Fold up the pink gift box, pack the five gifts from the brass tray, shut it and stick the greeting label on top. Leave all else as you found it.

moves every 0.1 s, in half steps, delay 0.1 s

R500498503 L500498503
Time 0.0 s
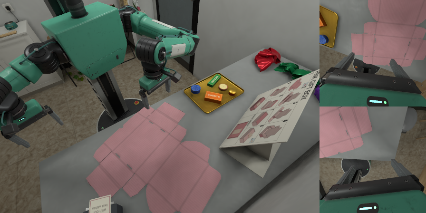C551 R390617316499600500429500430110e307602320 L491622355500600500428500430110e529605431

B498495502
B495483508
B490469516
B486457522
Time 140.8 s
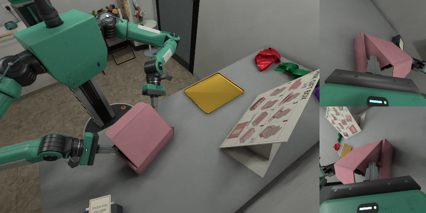C551 R447649312580558516473559423000e311620292 L484649358499558418431441459000e510634491

L495510503498500496500
hold
L499498502
R497494498500500503500 L502492504502500501500
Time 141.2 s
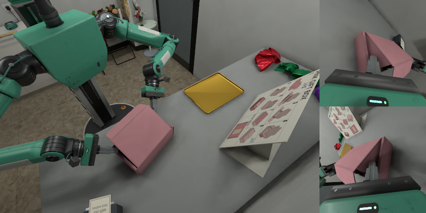C551 R446653313583554515477557421000e309621293 L483653359502555416428443461000e508638493

R490470471507500511500 L524466519507502508500
R487446446512500520514 L542438533514506514517
R510444436513498536513 L536426536522516505500e531408509
R538458439512496550516 L516426528529530490525
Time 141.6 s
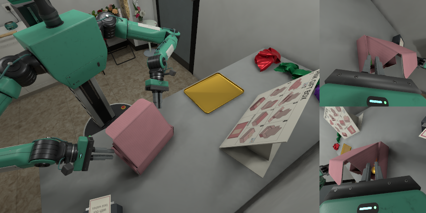C551 R445647307578560518472559424012e309617292 L488647363497559420430441459013e511630496

R563470443513496558500 L501426521532542482500
R572472447512496563521 L491426518535548479515
R568478462508494555500 L483434509532546472500
R564482477505496545500 L476440499531544464500
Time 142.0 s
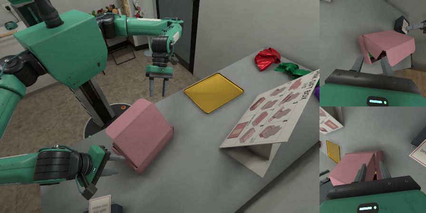C551 R458639293543586529450549429040e339614287 L489629368485579441412462472052e516612489

R555494498502498530500 L470456486529538457500
R550502514499500514500 L466466476526534451500
R545510523 L464474469522532446500
R546512529 L463476463521532445500
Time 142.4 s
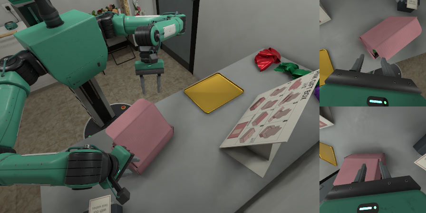C551 R470639293526591532443541429040e364608289 L483621364500592461400497495052e517597470

R545514533500500500500 L463480460519532446500e471430401
R546516539 L465480457520534449500
R550524547 L466482450516538457500
R557532557 L465486442516544464500
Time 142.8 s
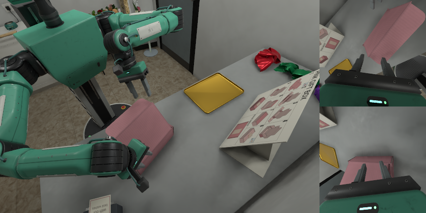C551 R480642301526591532443541429040e374609293 L475617354528592471409535523052e512582449

R559542564 L466490433517546472500
R555542566 L469490432516544480500
R535526546 L479494455509530489500
R514508518 L491496485502512497500
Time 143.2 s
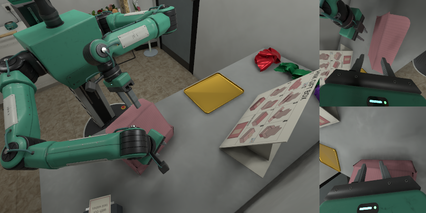C551 R493651314525591532443541429040e385613298 L469615340535589472430545555052e503576432

hold
hold
hold
hold
hold
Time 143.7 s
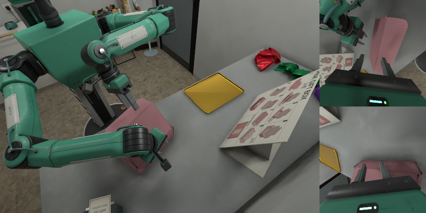C551 R493652314526591532443541429040e387614299 L468615339535589471431545556052e501575430

R494536508 L494528508
R489570514 L490558513e506528499
R487566513 L490562513
R487536513 L489548511
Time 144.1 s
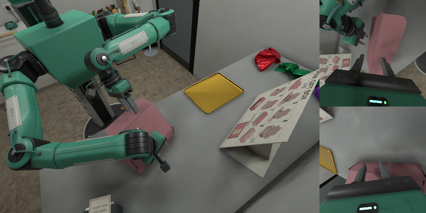C551 R492660316526591532443541429040e385618299 L467621340535589471431545556052e502578431

R487516513 L489542511
R489508511 L490540510
L494542508
L496542505
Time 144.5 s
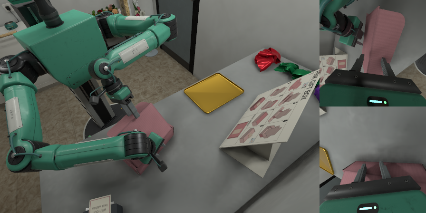C551 R490666318526591532443541429040e383621299 L465632342535589471431545556052e503584431

L502540501
L503540500
L507540498
L508540496
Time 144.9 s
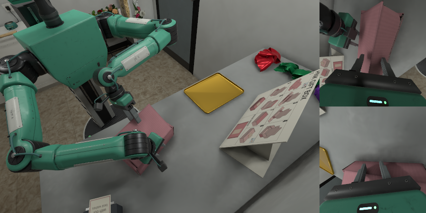C551 R490666318526591532443541429040e383621299 L465641342535589471431545556053e504589430

L505532497502498501500e498514496
L500528503503498502500
L495524506503500502500
L494526508503500505500
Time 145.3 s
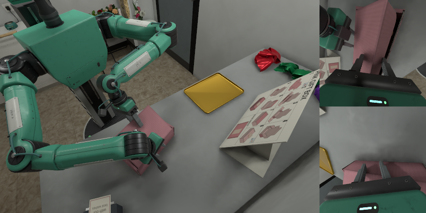C551 R490666318526591532443541429040e383621299 L465648342534590473430543556053e503592430

L492524507505500507500
L494522508507500508500
L496514505
hold
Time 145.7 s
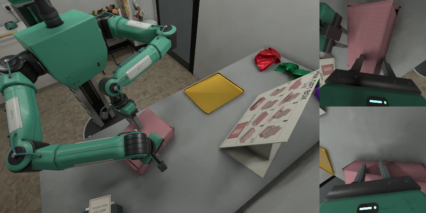C551 R490666318526591532443541429040e383621299 L464653343530593476428538558053e503595430

L499502502500500500497
L499502502500500500496
L500500500502500501509
hold
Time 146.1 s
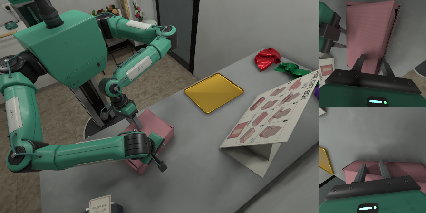C551 R490666318526591532443541429040e383621299 L464653343530593476428538558050e503596430

hold
L495506506514500518500
L490512510527500537513
L486518512529500538500
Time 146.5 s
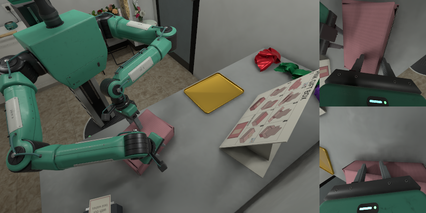C551 R490665318526591532443541429040e383621299 L463654343524595481426531560052e503597430

L486518512522500527510
L489520511515500520500
L491520508510500513500
L494514508505500507500
